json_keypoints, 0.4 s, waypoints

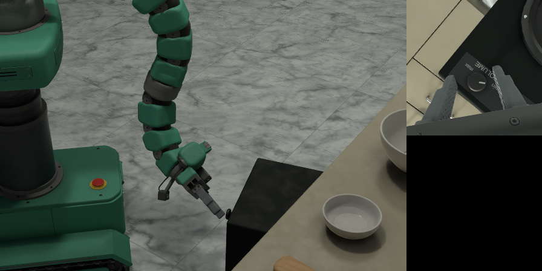R 490 -291 302, 51 -78 -37, 31 56 -77, 50. Camera 251 -1551 1445, 13 81 -58, 99 -16 0
{"arm": {"points": [429.4, -197.0, 345.8, 479.3, -310.3, 328.5, 501.1, -270.7, 274.7]}}

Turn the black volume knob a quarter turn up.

{"arm": {"points": [451.4, -209.1, 346.6, 502.4, -321.8, 328.4, 524.1, -281.4, 275.1]}}
